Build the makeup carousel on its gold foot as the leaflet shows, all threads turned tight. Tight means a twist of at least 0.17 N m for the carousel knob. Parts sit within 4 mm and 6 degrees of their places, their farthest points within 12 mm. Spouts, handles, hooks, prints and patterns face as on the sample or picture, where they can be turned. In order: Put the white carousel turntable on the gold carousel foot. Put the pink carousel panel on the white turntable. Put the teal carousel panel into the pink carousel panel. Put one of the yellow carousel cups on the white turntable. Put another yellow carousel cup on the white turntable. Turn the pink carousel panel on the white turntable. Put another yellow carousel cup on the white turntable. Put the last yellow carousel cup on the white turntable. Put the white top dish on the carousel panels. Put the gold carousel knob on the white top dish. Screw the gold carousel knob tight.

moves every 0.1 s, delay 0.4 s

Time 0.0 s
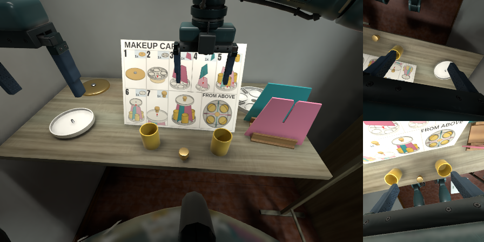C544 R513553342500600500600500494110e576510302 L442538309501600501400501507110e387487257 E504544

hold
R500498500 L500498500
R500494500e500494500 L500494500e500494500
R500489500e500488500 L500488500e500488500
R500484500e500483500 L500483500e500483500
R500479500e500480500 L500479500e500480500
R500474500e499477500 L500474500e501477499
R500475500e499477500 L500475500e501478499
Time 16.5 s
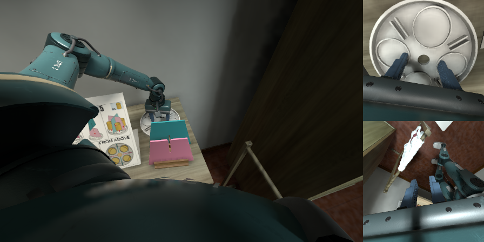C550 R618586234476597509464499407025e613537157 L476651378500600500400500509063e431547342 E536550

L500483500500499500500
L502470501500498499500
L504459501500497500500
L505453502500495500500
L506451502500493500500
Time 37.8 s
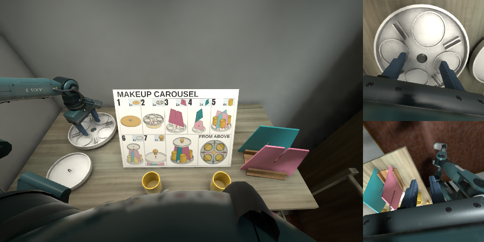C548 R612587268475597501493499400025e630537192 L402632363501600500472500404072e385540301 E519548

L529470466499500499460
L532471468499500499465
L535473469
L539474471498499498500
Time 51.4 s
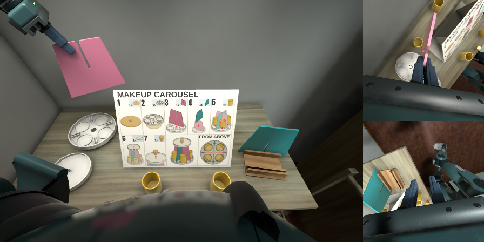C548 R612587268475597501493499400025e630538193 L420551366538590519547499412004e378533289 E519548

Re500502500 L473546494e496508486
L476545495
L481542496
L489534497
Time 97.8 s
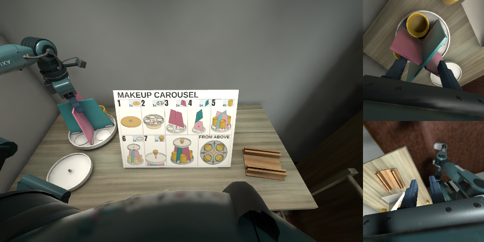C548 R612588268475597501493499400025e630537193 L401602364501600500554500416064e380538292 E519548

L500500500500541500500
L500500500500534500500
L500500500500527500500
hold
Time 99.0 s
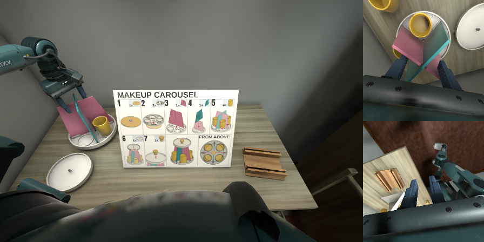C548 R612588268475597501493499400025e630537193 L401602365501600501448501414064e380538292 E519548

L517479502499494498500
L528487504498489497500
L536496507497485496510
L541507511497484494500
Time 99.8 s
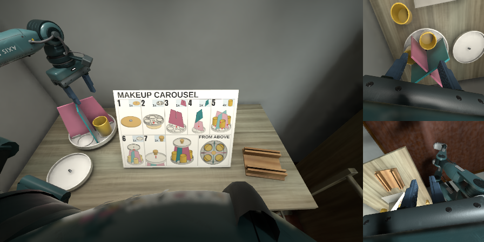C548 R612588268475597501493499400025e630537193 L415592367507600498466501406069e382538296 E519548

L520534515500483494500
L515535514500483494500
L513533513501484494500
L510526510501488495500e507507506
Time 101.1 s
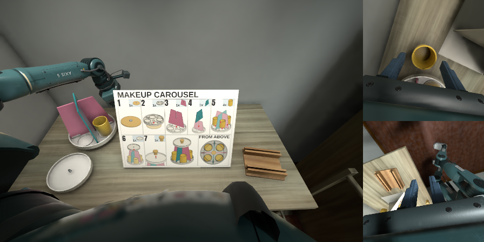C548 R612588268475597501493499400025e630537193 L439621380527596506522500402074e395548311 E519548

L501521500
L500518500
L500513500
hold
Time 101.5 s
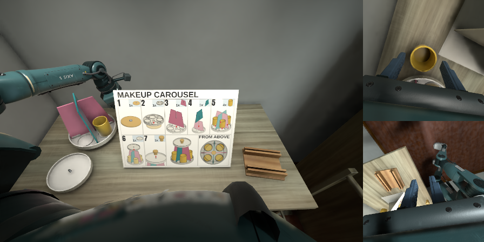C548 R612588268475597501493499400025e630537193 L439625380527596506522500402074e395549311 E519548

hold
hold
L499500500500500500480
hold
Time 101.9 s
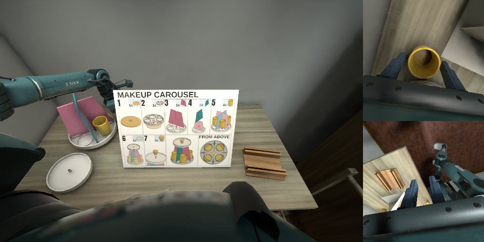C548 R612588268475597501493499400025e630537193 L440632380527596506522500402074e397552312 E519548

L500501500
hold
hold
hold
hold
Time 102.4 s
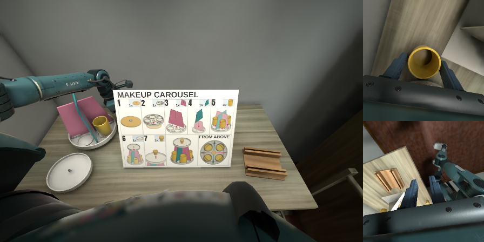C548 R612588268475597501493499400025e630537193 L439632380527596506522500402064e397552312 E519548

hold
L500491500
L499480501
L495466505501501500500
L491457509
L487453512500502500500
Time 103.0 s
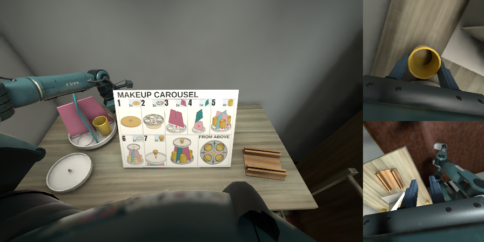C548 R612588268475597501493499400025e630537193 L440632380527596505522500402057e398552312 E519548

L484452514500503500500
L480452512500503500500
L476454509500504500500
L471457505500505500500
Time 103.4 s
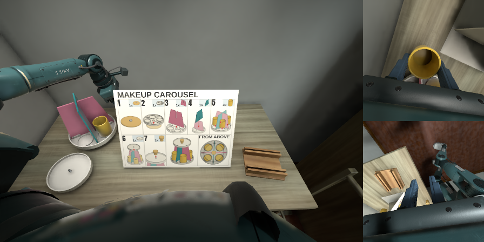C548 R612588268475597501493499400025e630537193 L437616383527596506521501402057e395547311 E519548

L466459501500506500500
L462465495499508500500
L460469491500509500500
L461476488500508500500
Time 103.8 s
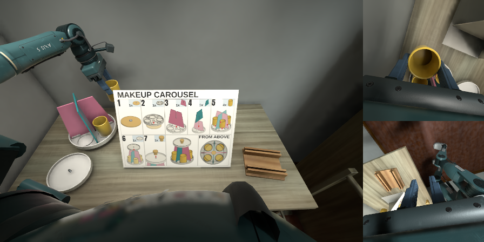C548 R612588268475597501493499400025e630537193 L427595387527596505515501401057e395542311 E519548

L465483488500507500500
L475490491500505500500
L483494493500504500500
L481495491500504501500
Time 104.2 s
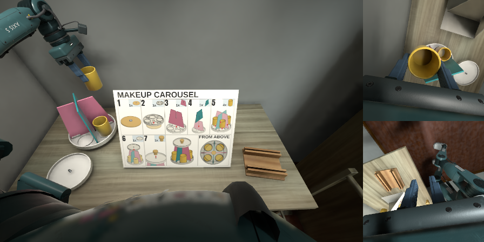C548 R612588268475597501493499400025e630537192 L411581384528596502503501400057e393537309 E519548

L472495488500506501500
L464499484500508500500
L461507482500509500500
L466519483500507500500
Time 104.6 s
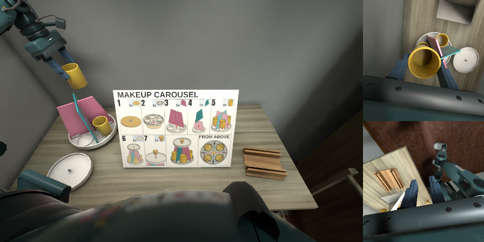C548 R612588268475597501493499400025e630537192 L400576380528596499495501400057e390535307 E519548

L474530485500506500500
L485542490500504501500
L493549493500502501500
L499552496500501500500e499510499
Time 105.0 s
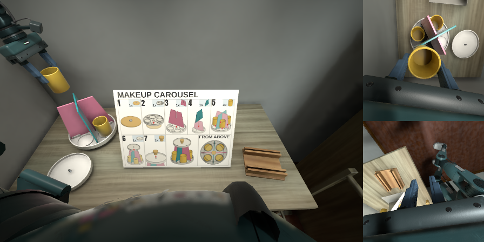C548 R612588268475597501493499400025e630537192 L385578374527596497484501401057e387535303 E519548

L502552497e502509503
L507550498
L509547497
L511535497
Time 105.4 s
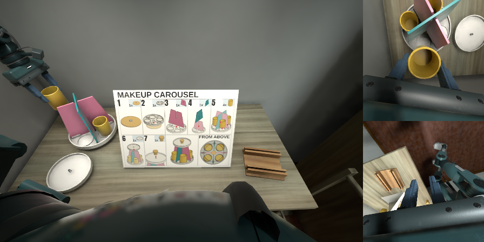C548 R612588268475597501493499400025e630538192 L379597370527596495479501402057e385539300 E519548

L510522498
L506510499
hold
hold
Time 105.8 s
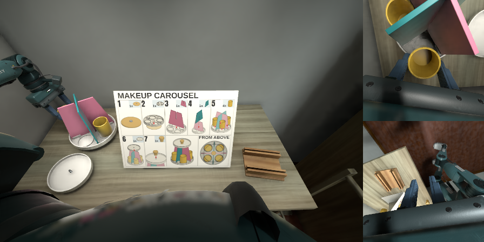C548 R612588268475597501493499400025e630537192 L382619368527596495478501402057e386545301 E519548

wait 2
L502502500499500500500
L504505500
L504507499499500500500
L503507499499500500500
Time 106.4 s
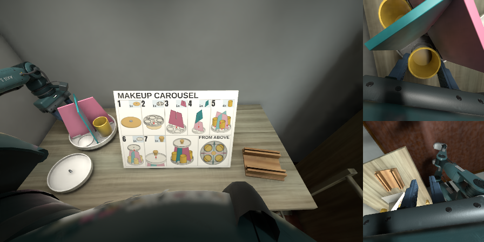C548 R612588268475597501493499400025e630538192 L384623368527596496479501402057e386547301 E519548

L502507500
L500507501
L499504500
L500501500
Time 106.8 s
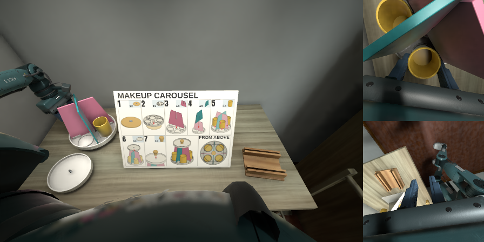C548 R612588268475597501493499400025e630538192 L386625368527596494479500402057e387548302 E519548

hold
hold
L500500500500500500507
hold
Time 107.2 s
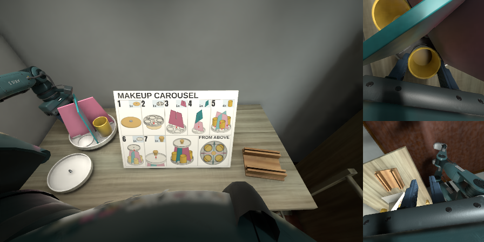C548 R612588268475597501493499400025e630538192 L386628368527596494479500402057e388549302 E519548

hold
hold
L497497501
L491490502
L486482504
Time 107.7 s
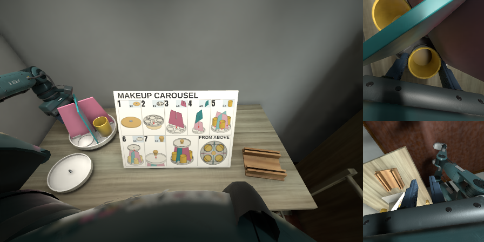C548 R612588268475597501493499400025e630538192 L386628368527596494479500402064e388549303 E519548

L485474506
L492467508500499500500
L503462510500498500500
L514458512500498500510
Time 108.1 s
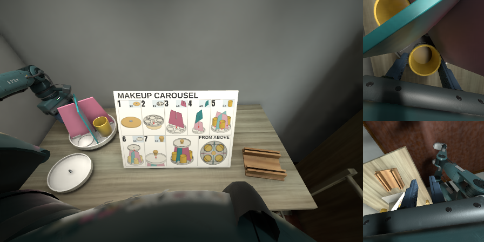C548 R612588268475597501493499400025e630538192 L384626368527596494479500402064e388549303 E519548

L521456513500498500500
L527457514500497500500
L531460514500496500500
L537465513499496500500
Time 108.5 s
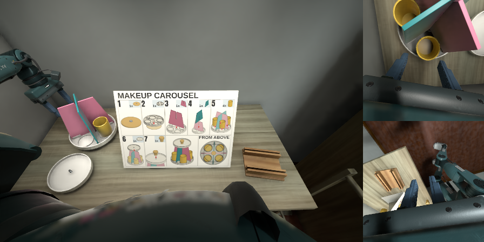C548 R612588268475597501493499400025e630538192 L381612372527596494480500402064e389545304 E519548

L542470512499496500500
L546479511500496500500
Re500501500 L550488510500496499500e507494508
L552497508500496499500
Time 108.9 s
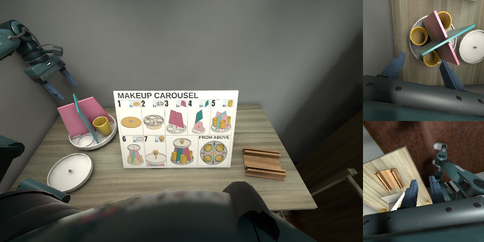C548 R612588268475597501493499400025e630538193 L392593378527596496484500401074e389539305 E519548

L552505506500497500500
L551512504500497500500
L551517503500497500500
L549522502500497499500
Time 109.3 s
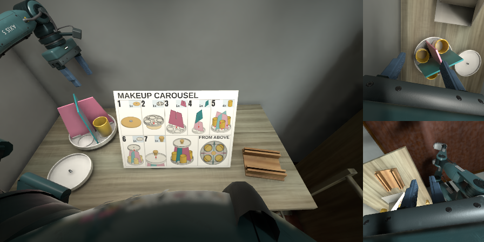C548 R612588268475597501493499400025e630538193 L412583382527596497490499400074e392537309 E519548

L547524501500497499500
L547526500500497500500
L547526500500497500500
L547526500500497500500e520506513
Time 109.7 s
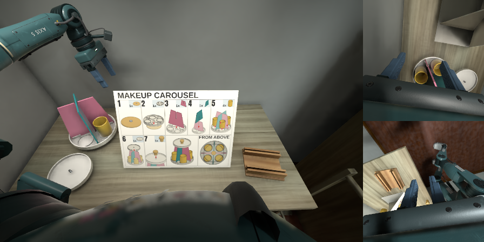C548 R612588268475597501493499400025e630538193 L434587384527596498495499400074e397538313 E519548

L546525501
L546524502501497500500
L547525501500496500500
L547521503500495500500
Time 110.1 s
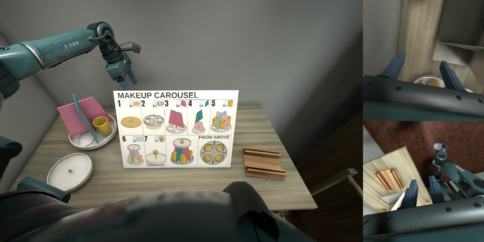C548 R612588268475597501493499400025e630538193 L455598384527596499500498400074e404542319 E519548

L550515507500492499500
L550507511501488500500
L549500514501486500500
L541498514500486500500
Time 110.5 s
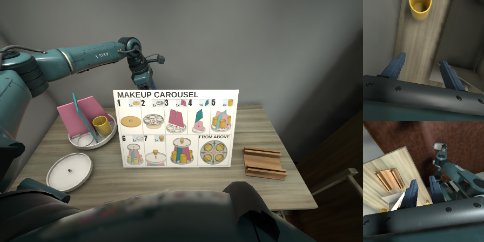C548 R612587268475597501493499400025e630538193 L475609384527596500505498400074e416545325 E519548

L530502512500489500500
L519508508501492500500
L510514505
L503513502500498500500
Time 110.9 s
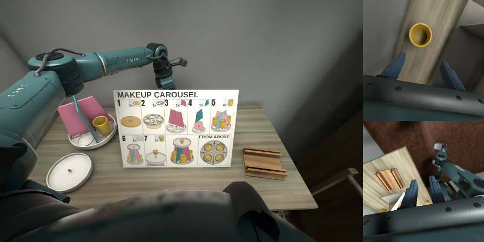C548 R612588268475597501493499400025e630538193 L497613388527596504521498402074e433548330 E519548

L501507500
L500502500
hold
hold
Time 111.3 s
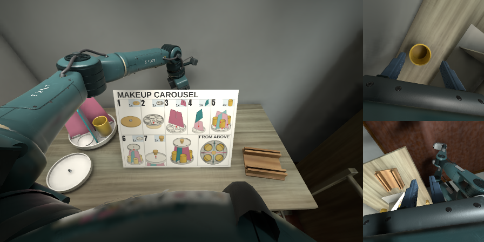C548 R612588268475597501493499400025e630538193 L507616392526596507533498406074e444550331 E519548

Le499494500
Le500488501
Le503484502
Le503484501
L499499501e505485502
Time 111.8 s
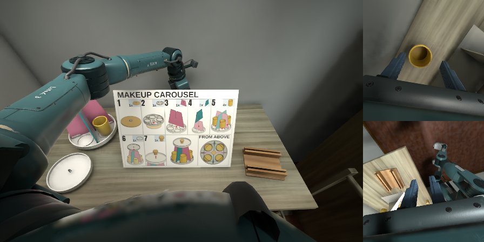C548 R612588268475597501493499400025e630538193 L507618392526596507534497406074e445551331 E519548

Le506484501
Le507485501
L499500500e507487501
Le507486501
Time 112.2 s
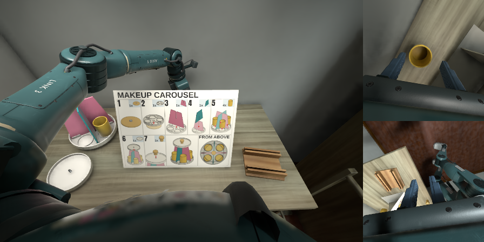C548 R612588268475597501493499400025e630538193 L507618392526596507534498406074e446545332 E519548

Re501501500 Le509486500
Re500501500 Le509488499
L500499501
L499500501e504496499
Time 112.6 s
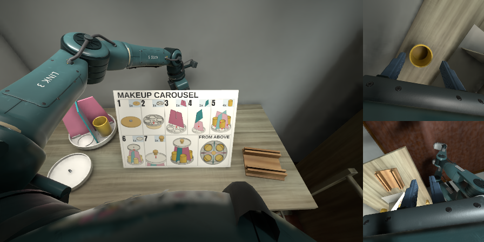C548 R612588268475597501493499400025e630538193 L507618392526596507534497406074e449539332 E519548

hold
hold
hold
L500508501501500500500
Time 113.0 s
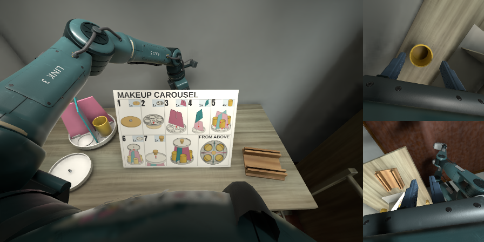C548 R612588268475597501493499400025e630538193 L507618392526596507533497406074e452534332 E519548

Re500499500 L501517502e500517500
L502525501e501526499
L500528501e502529498
L500523501501500500500e502523498
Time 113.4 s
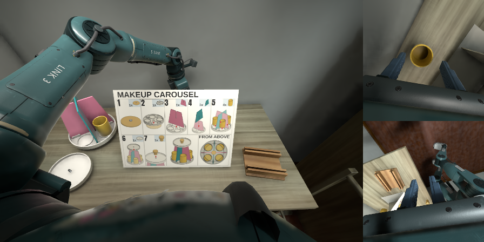C548 R612587268475597501493499400025e630538193 L507618392526596507533497406074e453533332 E519548

L500516500e502514499
L500508500e500507499
hold
hold
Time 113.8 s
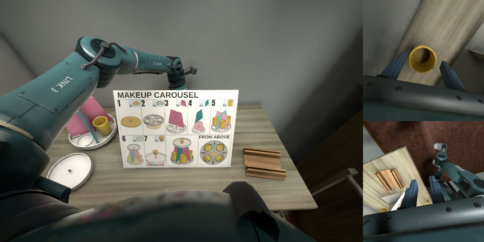C548 R612588268475597501493499400025e630538192 L507628393526596507534498406074e454543332 E519548

hold
L500500500500500500481
hold
hold
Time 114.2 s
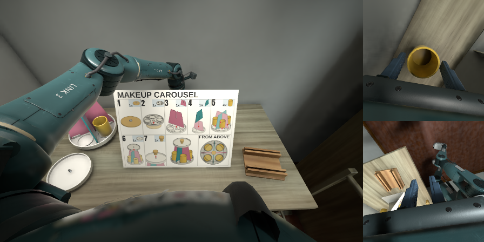C548 R612588268475597501493499400025e630538192 L507632393526596508534499406074e454547331 E519548

hold
L501500500
hold
L500500500500500500497
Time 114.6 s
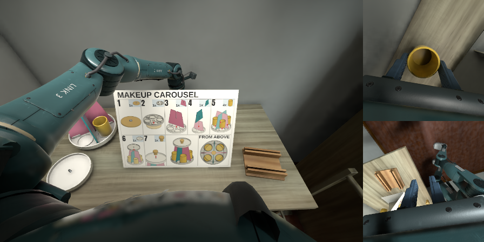C548 R612588268475597501493499400025e630538192 L507632393526596508534499406059e454547331 E519548

hold
hold
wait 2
L500491500
L500480500
